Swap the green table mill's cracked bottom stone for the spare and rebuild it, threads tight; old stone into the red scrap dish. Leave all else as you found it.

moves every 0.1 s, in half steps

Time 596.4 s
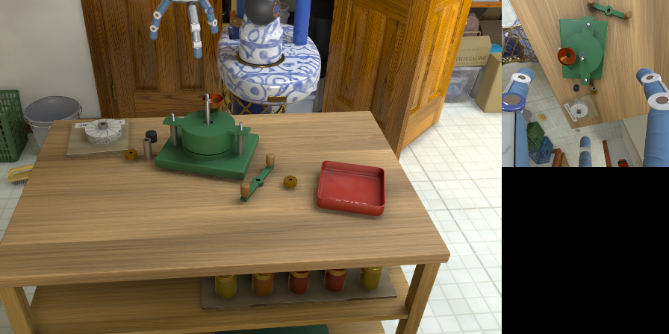C536 R474617522500600500429500430142t500417647i571541646m429541647e497561600

R547610504499576499500
R525610504499564499500
R513586502499538499500
R503554500499514499500
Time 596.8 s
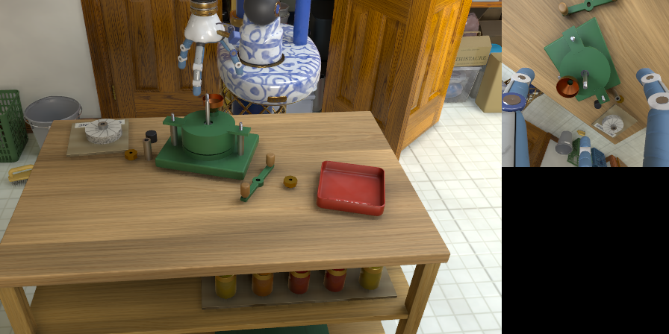C536 R481639523500600500405500468142t500418647i571541646m429541647e500560601

R500526500500504500500
R500508500
hold
hold
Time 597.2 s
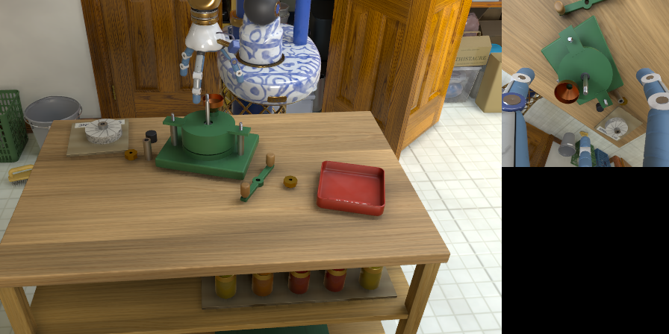C536 R481643523500600500405500470142t500418647i571541646m429541647e500560600

hold
hold
R499514501
R499532501
R499556501
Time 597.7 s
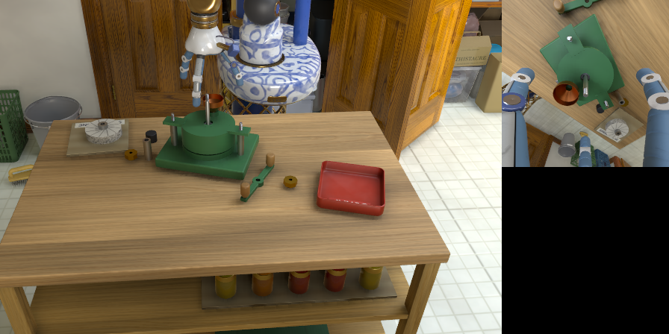C536 R481646523500600500405500470142t500418647i571541646m429541647e500561599

R500576500
R500590500
R500592500
R501574501499498499500
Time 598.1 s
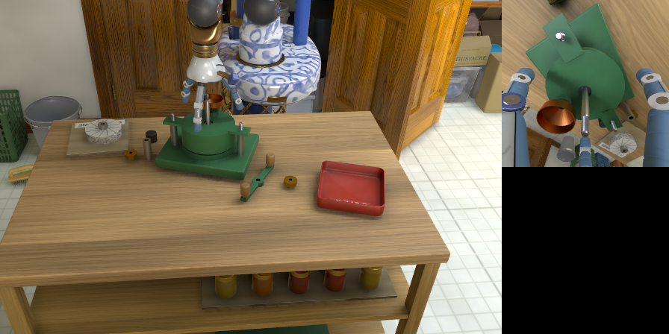C536 R481664523500600501405501470142t500418647i571541646m429541647e498564594

R501552501
R500530500500498500500
R500516500t500503500i497498500m502499500
R500506500t500509500i492495500m507496500
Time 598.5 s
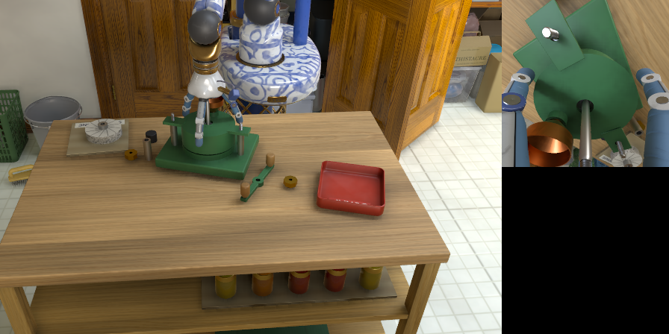C536 R481672523501600501405501468142t500418647i570541646m430540647e497567591

R500502500t500512500i489493500m510494500
R500500500500502500500t500510500i490494500m510495500
R500500500500504500500t500504500i499499501m500501500
Rt500512503i479488504m518489504e493500504
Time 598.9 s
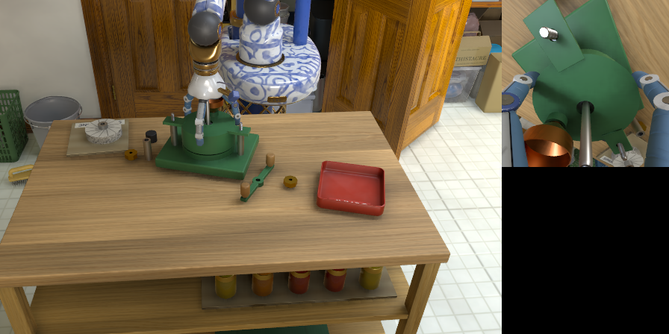C536 R481673523501600501405501470131t500427646i565537646m437537646e497567591

R500498500500502500500t500528504i458476501m539476501
R499498501500502500500t500541501i443467492m554467493
R500500500500504500500
Ri443469492m552469493
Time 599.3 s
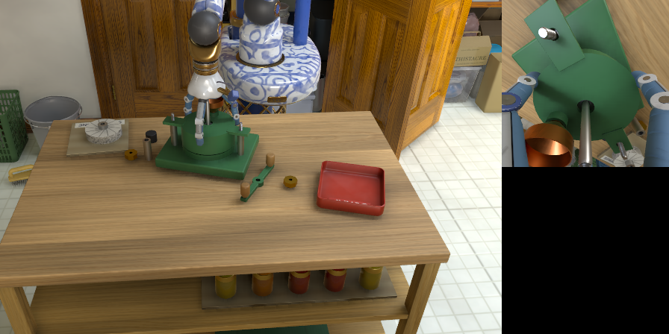C536 R481672523501600500404501471127t500428648i564535647m439536648e496567591

hold
hold
R500488500
R500472500
R500440500
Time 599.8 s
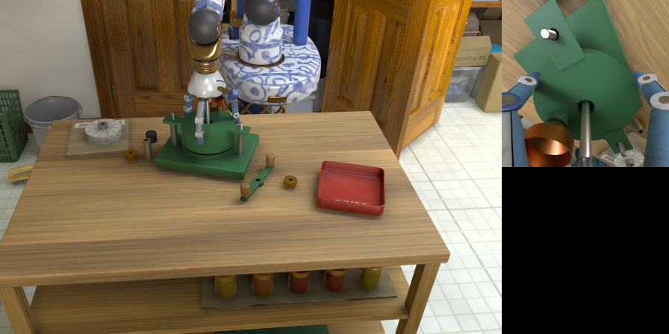C536 R481671523501600501404501470127t500428648i564536647m439536648e496566592

R499412501
R499392501
R500376500
R500378500500502500500
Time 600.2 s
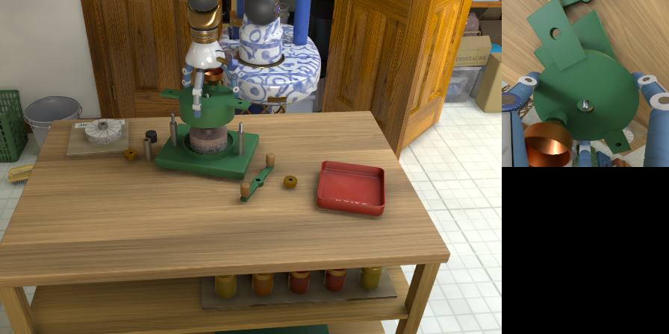C536 R481650523501600500404501471127t500428648i563537647m438534648e499561599

R504392502
R524424502
R551454502
R583482505
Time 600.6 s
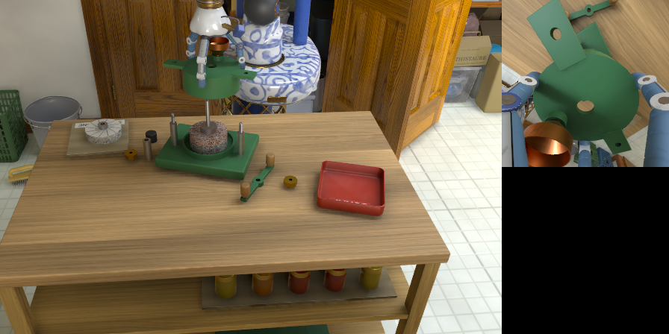C536 R486633523501600500404501472127t500428648i562537647m438534648e503559603

R604504508
R613524508i444467492m554472493
R612538506
R604550508
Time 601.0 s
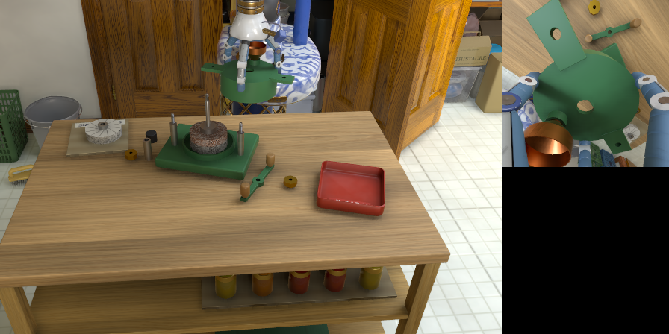C536 R509638525500600500404500472127t500428648i563537647m438535648e509557605

R600560509
R590572507
R580582505i444466492
R566592504e509518462
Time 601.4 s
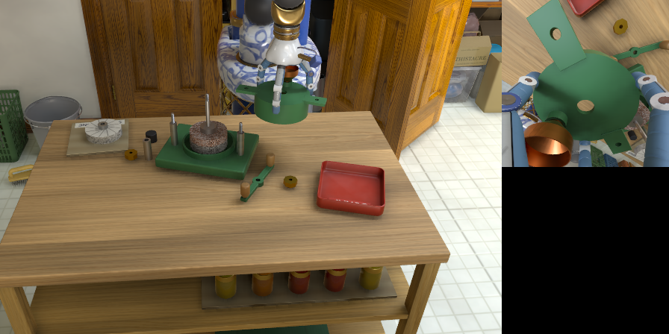C536 R529654527500600501404500472127t500428648i563537647m438535648e514559601

R552600504
R532600503
R518594502
R507572502
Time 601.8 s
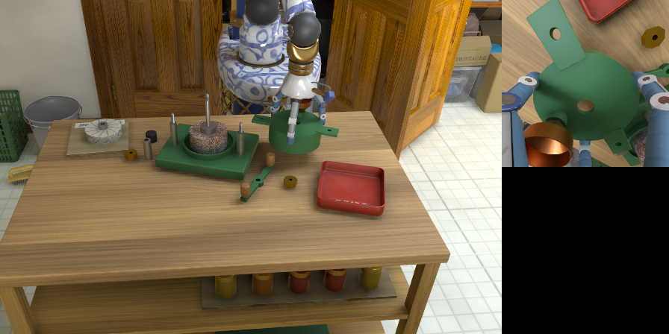C536 R537676528500600501404501472127t500428648i563537647m439535648e517564590

R500546500
R500524500
R500510500
R499502501t501540500m554473493
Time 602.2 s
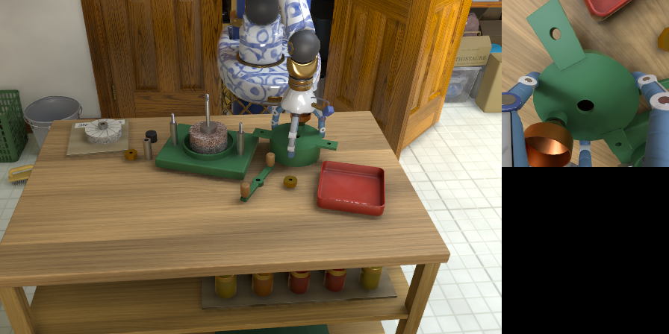C536 R538684528501600501404501472127t500428648i563537647m439535648e517567586

R499498501
hold
hold
R500500500497498500500t501520502i471482502m528486502
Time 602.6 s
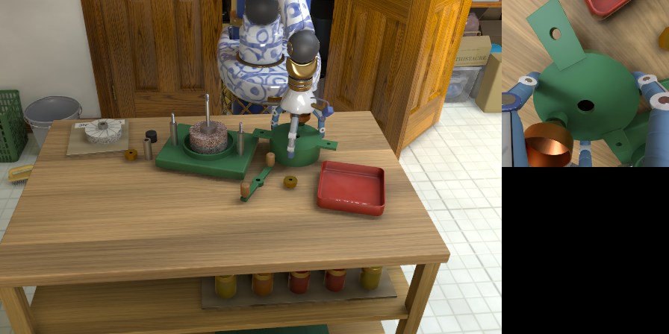C536 R538684528501600501404501472127t500428648i563537647m439535648e517567586

Rt500499500i499500500m500499500
R499500501499498501500i501500500m499500500
R500500500499496501500t500499500i501501500m499501500
Rt500499501i501501501m499501501
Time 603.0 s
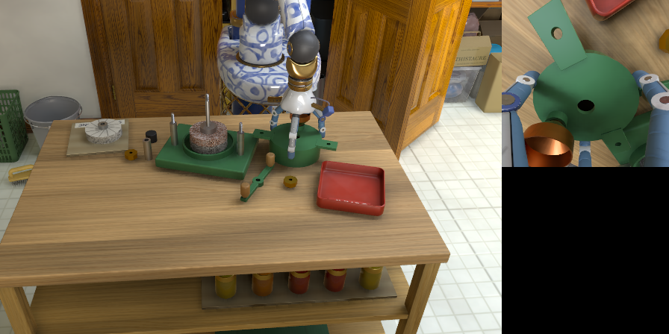C536 R538684528501600501405501470133t500426647i566538646m436536647e517567586

Rt500498501i501501501m499501501
R499498501500498500500t500492499i505503500m494504500
R499498501500496500500t500493499
R500498500
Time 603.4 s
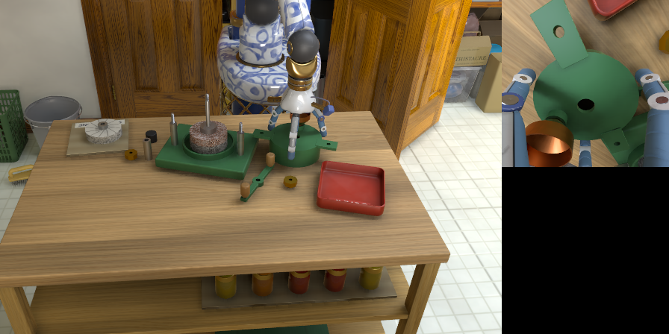C536 R537684528501600500405501468142t500418647i571541647m430540647e517567587

R500494500500498500500
R500474500
R497450500500498500500t500503499i497498500m502499499
R492422500500488500500t500509499i492495500m507496499
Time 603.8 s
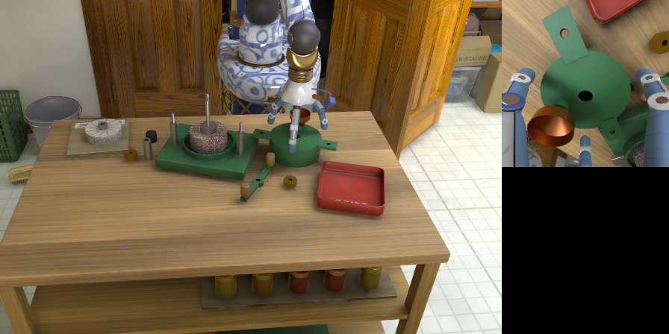C536 R537677528501600500406501466142t500420647i569540647m431540647e517565589

R483404499500476500500t500512500i490494500m509495500
R465396497500468500500t500511500i490494500m510495500
R445400496500462500500t500508500i490494500m510494500
R425412495501458501500t500506500i490494500m510495500
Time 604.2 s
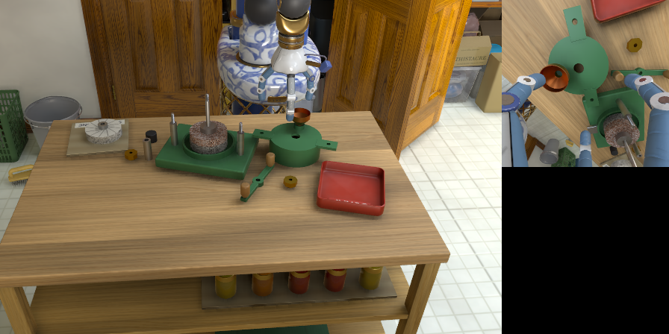C536 R528655527501600499418500443115t500433647i556532647m443533647e513559600

R411426495501458501500t500505500i490494500m510494500
R398442493503458500500t500506500i490494500m510494500e463496515
R390456492503458500500t500507500i490494500m510494500
R384468492501458501500t500508500i490494500m510494500
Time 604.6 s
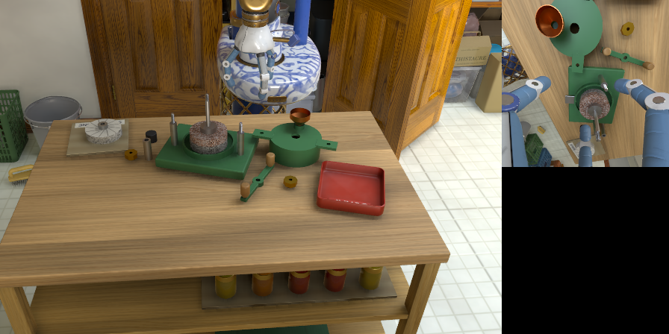C536 R506643525501600500439501421092t500441647i544525647m455526647e506558604

R387480492500458500500t500509500i490494500m510494500
R393492492500462500500t500509500i490494500m510494500
R403502491501468501500t500509500i495497500m509495500
R428510495501480501500t500509500i495498500m505497500
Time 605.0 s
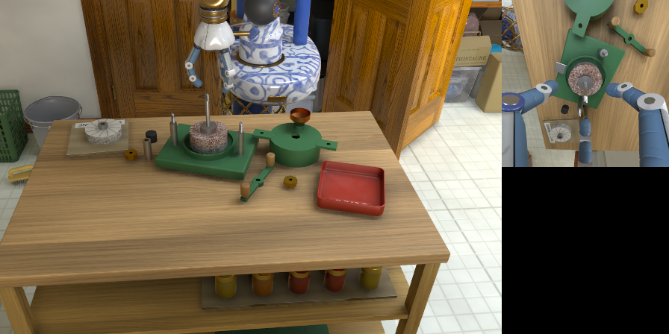C536 R484642523501600501462501408069t500452647i535520647m466520647e498560602

R456514497t500511500i496498500m504498500
R482510498499498501500t500504500i498499500
R494504500t500509498i487492496m514492496
Rt500502500i499499500m501500500
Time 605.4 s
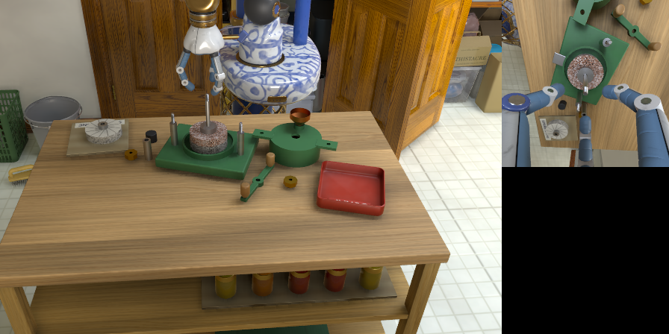C536 R480644523501600500463500407051t500461646i527516645m474515646e495561601

Rt500502500i499500500m499500500
R503502500t500502501i505503502m494503502
R503512500m497502500
R503528500500498500500i502501500
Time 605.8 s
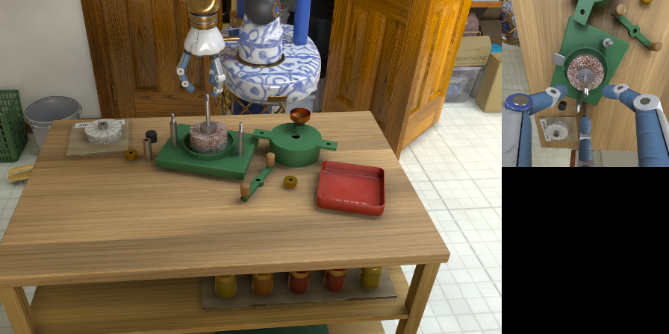C536 R481646523501600500463500407055t500464647i530518647m470518647e495561600

R503552500
R503574500500498500500
R503586500
R500588500500498500500e480522475
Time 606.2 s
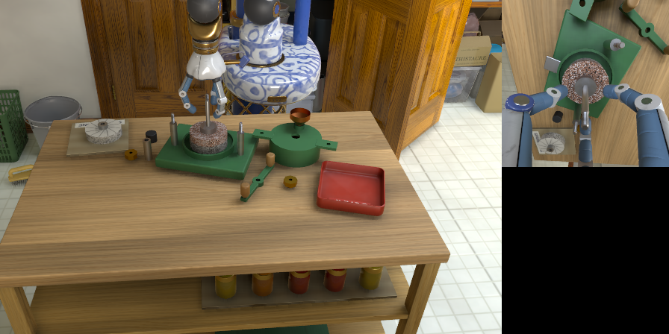C536 R481662523501600501465501406055t500464647i531518646m469518646e494564597

R500572500e481520479
R500550500499498501500
R501530501499496501500
R500516500t500503500i498499500m502499500
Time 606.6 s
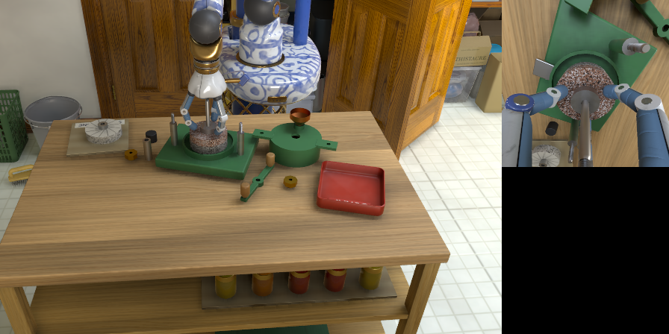C536 R481672523500600500467500406055t500464647i531518646m469518646e491567593

R500506500500500500500t500509500i493496500m506496500
R500502500500502500500t500512500i490494500m510494500
Rt500512500i490494500m510494500
R500498500500502500500t500505500i496497500m508495500
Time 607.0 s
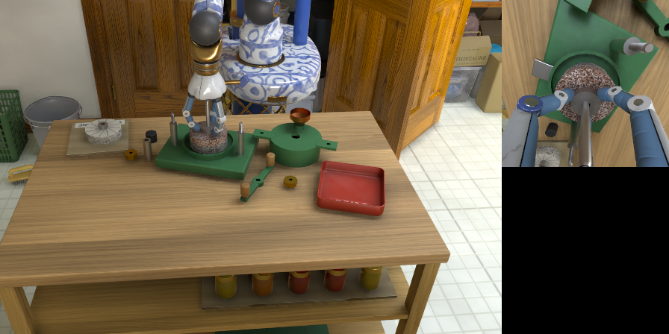C536 R481672523501600500466500406036t500475648i523513647m477514647e491568592

R500498500500504500500t500502499i499499499m501499499
Rt500515493i482490491m517490491
R500500500500502500500t500527486i468482480m530482480
R500500500500502500500
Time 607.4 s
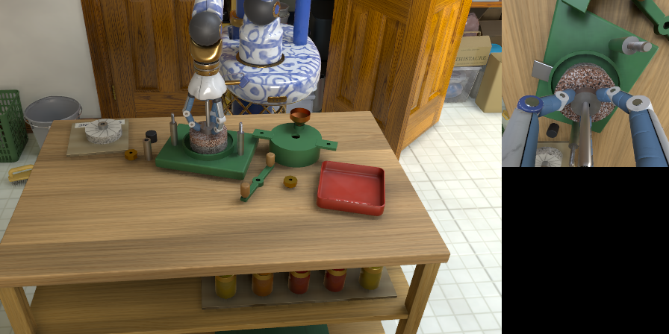C536 R481673523501600500464501407033t500476646i521512646m478513646e491568592

Rm530482481
Rt500526486i469484480m531481479
Ri469483479
Rt500527485i468483478m532480478
Ri467483478m533480477
Ri467482477
R499492499t500529484i466482476m534479475
R500482500i465481475m535479474
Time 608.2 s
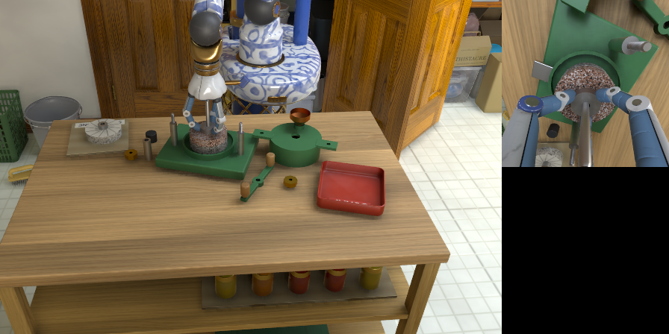C536 R481672523501600500463501407032t500477646i521512646m478513646e491567592

R500460500t500531482i463481473m537478472
R497436500t500533479i461479469m539476468
R499414499t500533480
R500396500
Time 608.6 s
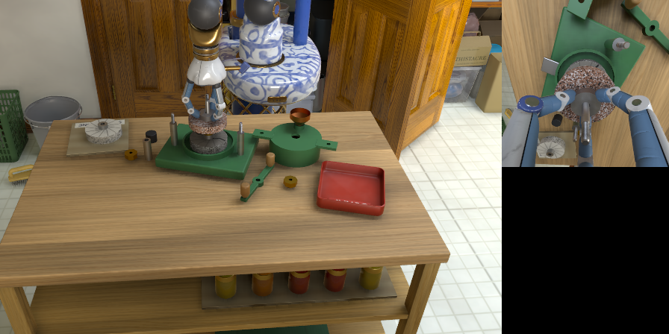C536 R481661523500600500463500407032t500477646i521512646m478513646e493564597

R499390501
R497392500
R509414510
R528438528500494500500
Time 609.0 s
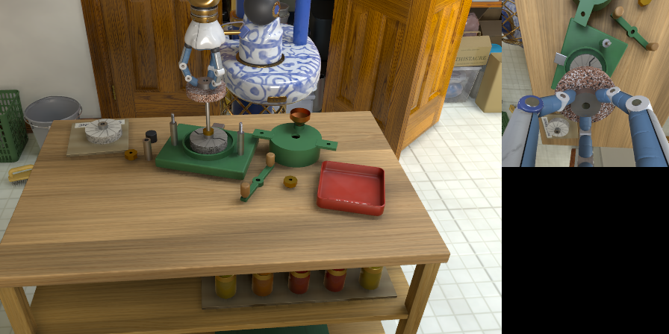C536 R482640523501600500464500407032t500477646i521512646m478513646e497560602

R550470552500486500500
R567504574500478500500
R577536584501474499500
R577556584501472499500
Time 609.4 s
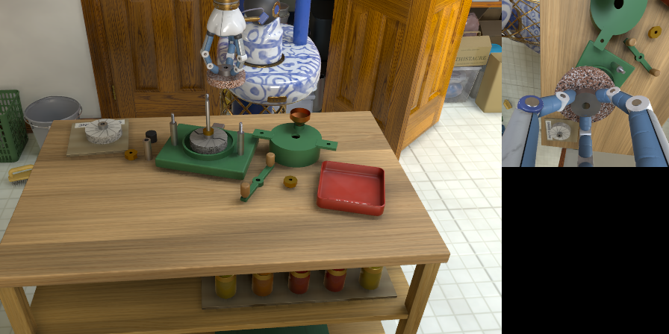C536 R495640538500600500477500403032t500477646i521512646m478513646e505553616

R570572574501472499500
R562584565501470499500
R551598556501470499500
R542610546500472500500i461480469
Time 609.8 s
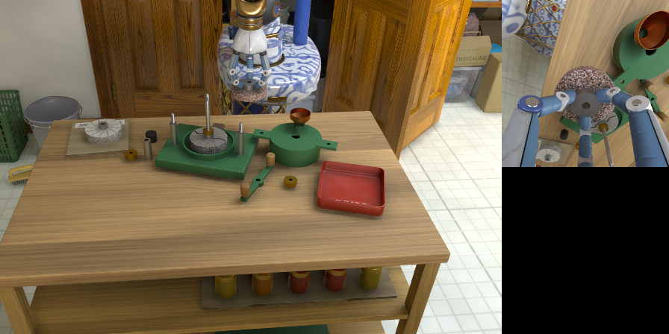C536 R508659553501600500499500400032t500477646i521512646m478513646e510552622

R528610531500476500500
R519608518500478500500e463522433
R510592508501486499500e465526432
R503562503e478522449
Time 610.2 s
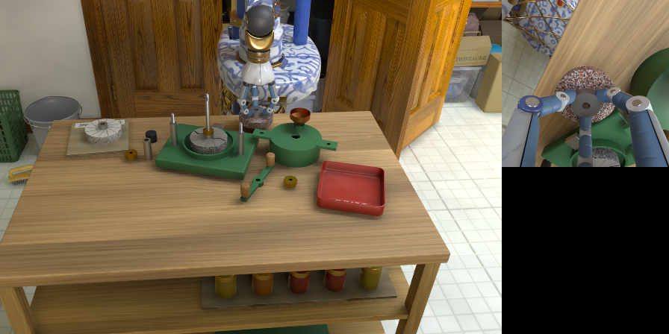C536 R512682557501600500514500401032t500477646i520512646m478513646e505556609

R501536501500498500500
R499516501
R500506500
R500502500
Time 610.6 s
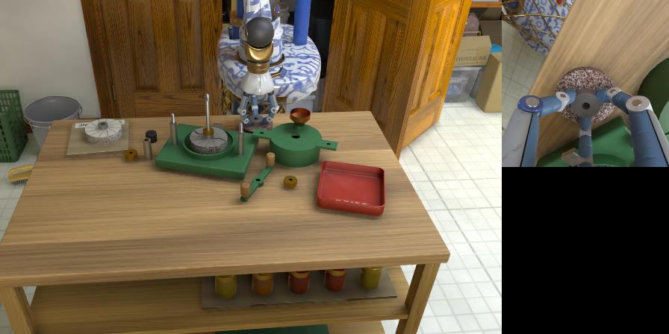C536 R512687558501600500515500401032t500477646i520512645m478513646e503558604

hold
hold
R500498500
hold
hold
hold
R500498500
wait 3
R499502499t500524488i470485482m531482480
R499504499500498500500t500507497i490495496m510494496
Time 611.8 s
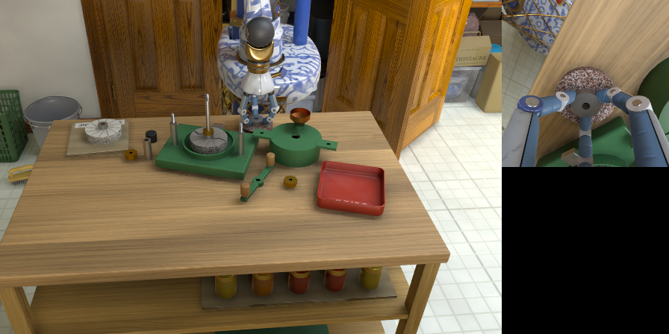C536 R513687558500600500515500401032t500477646i520512646m477513646e504558604

Rt500499500i500500501m500500501
R500504500500498500500t500499500i501500500m499500500
R500504500500498500500t500499500i501501500m499501500
R500502500500496500500t500498500i502501500m499501500
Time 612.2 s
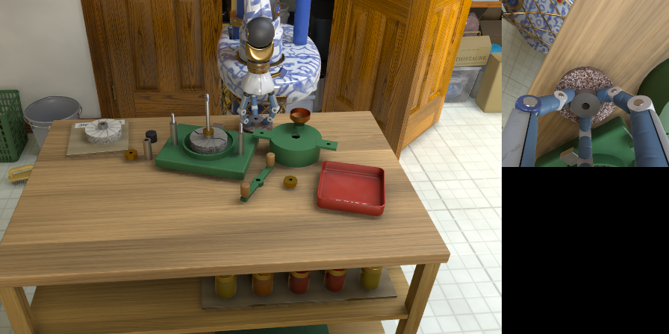C536 R513687557500600500517500401037t500475646i522513646m475514646e504558604

Rt500493500i506503500m495503500
R499502501501498499500t500489500i510505500m492505500
R499500501501498499500t500488500i511506500m490506500
R500496500500498500500t500490501i510505501m491506501
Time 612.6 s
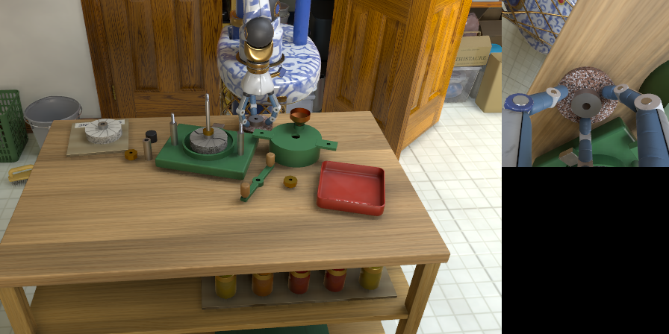C536 R512687557501600500519500402057t500463646i531518646m468518646e503558604

R500480500500498500500t500498501i505503501m493504501
R499460499500494500500t500497500i504502500m495503500
R485442487499478501500t500493500i506504500m494504500
R470432470496456504500t500487500i510506500m490505500
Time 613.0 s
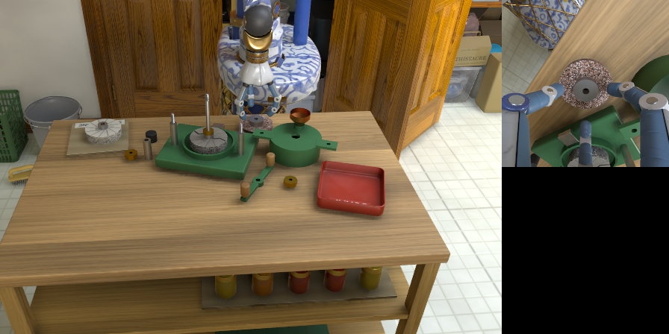C536 R510678555500600499530499405072t500456647i538522646m461523647e504555610

R451424452494432508500t500484500i514508500m487507500
R439416442494412511500t500482500i516509500m485508500
R434412436494402514500t500483500i515509500m485509500
R434414433495402515500m490506500
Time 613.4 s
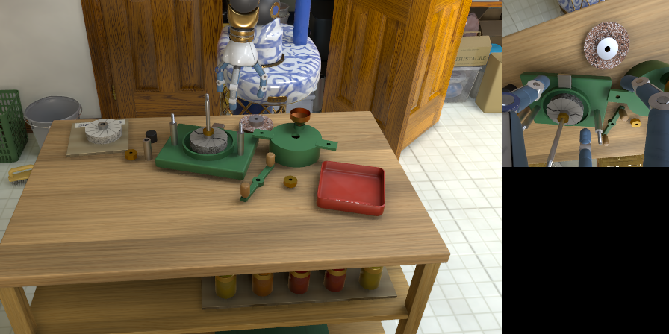C536 R498660542495600491582499442113t500435647i555532647m444532647e504553617

R435420435496404517500
R439428439498414518500
R453446454498444513500
R469464469498472507500
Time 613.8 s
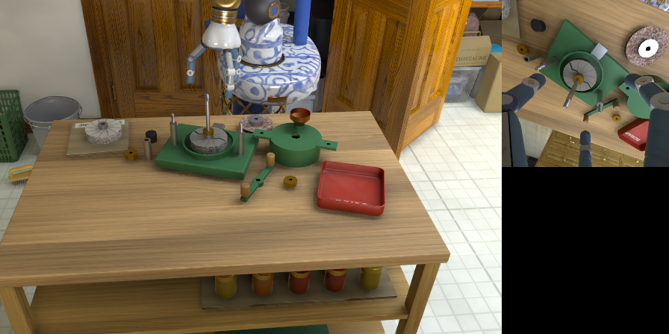C536 R486646531491599486599507490119t500432647i558534647m441534647e500554616

R485482484
hold
R500500500499500501500
hold
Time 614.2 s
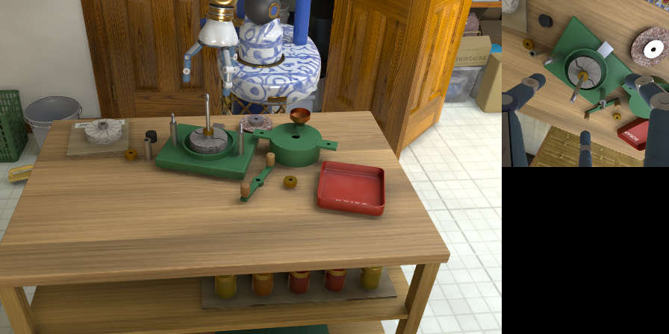C536 R485645529491598485599508493119t500432647i558534647m441534647e499554615

hold
R500516500500498500500e487504495
R501538499
R500570500500498500500
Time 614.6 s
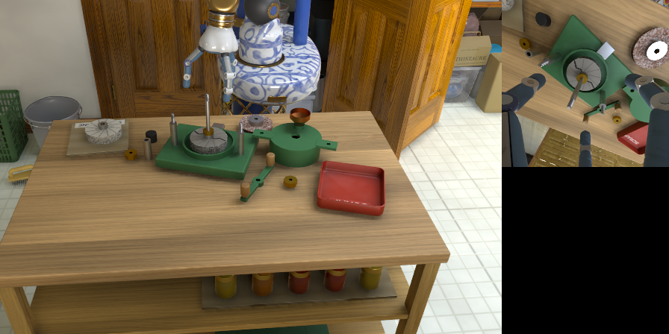C536 R485650529491598485599508494119t500432647i558534647m441534647e497555614

R501596499500496500500
R501610499
R500612500499496499500
R501594501499496499500
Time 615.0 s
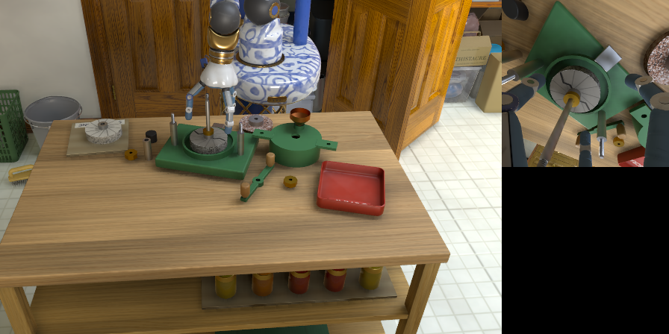C536 R486674529492598485600508497119t500432647i558534647m441534647e491560605

R501570501500496500500
R500542500499496501500
R500522500t500504500i498499500m502499500
R499508501t500506500i496498500m503498500
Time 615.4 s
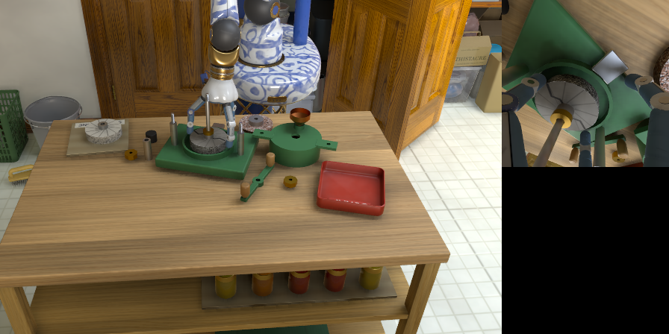C536 R486682529492598484600508499117t500434647i558533647m442533647e489564599

Rm503498500
R499500499501502499500t500499500i496497500m504498500
Ri500499500m504498500
R501500499500502500500i501500500m504498500
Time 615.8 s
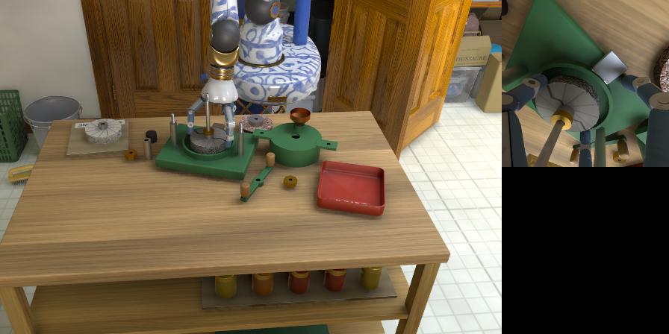C536 R486682529492598484600508498111t500434647i555531647m446531647e489564599

R500500500500504500500m504498500
Ri501501500m504498500
Rm504498500
R500500500500502500500t500502500i499500500m500499500
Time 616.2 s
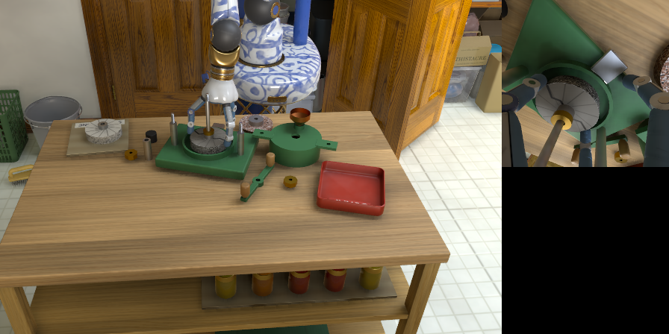C536 R486682529491598484600508496110t500434647i556532647m449530647e490564599

R500500500500504500500t500510500i489494501m509494500
Rt500521500i476486499m522487498
R499500499501502499500t500530498i464479495m535479493
R500500500501504499500t500531497i469482493m536477491
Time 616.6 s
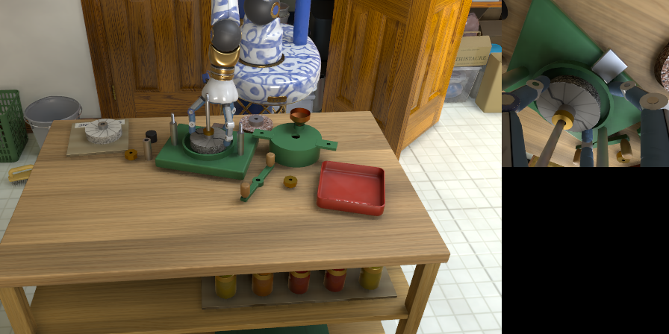C536 R486682529491598484599509494090t500439647i538521647m454531647e490564599

Rt500536495i473485491m538472488
Rt500536494
Ri473487491m535470488
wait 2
R500498500m534468488
R500494500
R500490500
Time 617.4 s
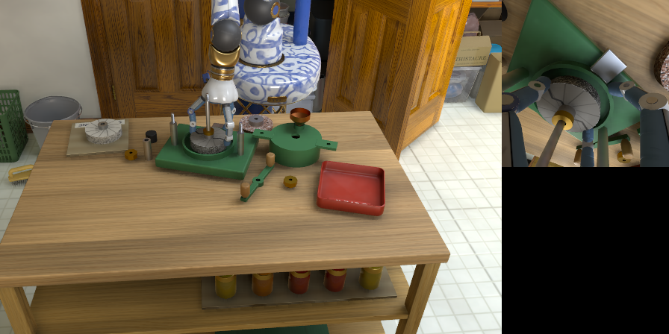C536 R486682529491598485599508493089t500440646i537521647m455531647e490564599

R500484500i473487491m534467488
R500478500i473488491m533466487
R500472500
R500470500i477490493m533465487
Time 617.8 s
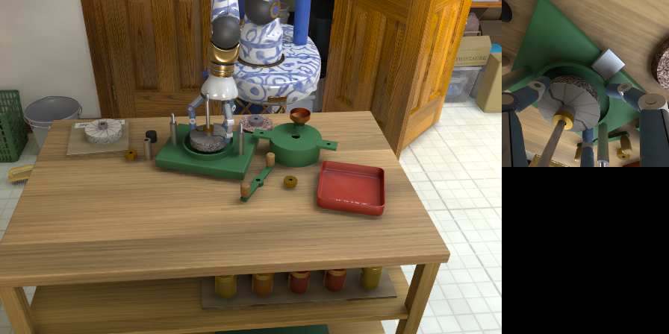C536 R486679529491598485599508493086t500440646i533520646m455531647e490563600

R500468500i478486492m533466487
R501468501i496496499m532464487
R501470501
R500468503i496498499m531463487
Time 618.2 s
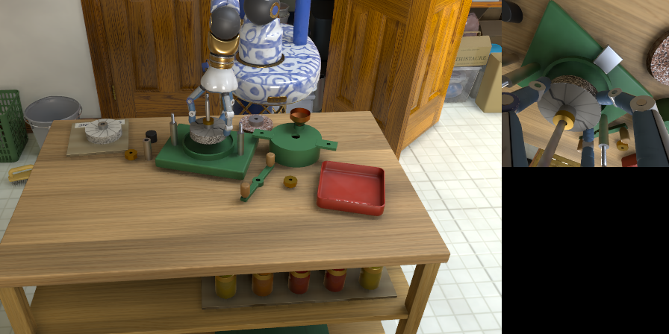C536 R486673529491598485599508493076t500440646i520513642m455532647e492561603

R500464503
R501462501
R501460501i496498499m531462487
R500460503
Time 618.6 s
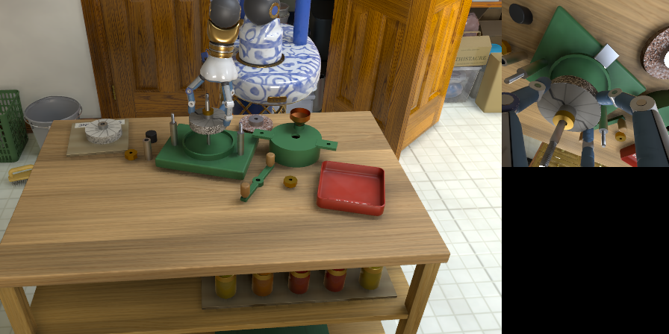C536 R486666529491599485599508493076t500441646i520514642m455532647e493559607

R500458503i496499499m530461486
R501460501
R501464501
R501476501i497499499m530460486
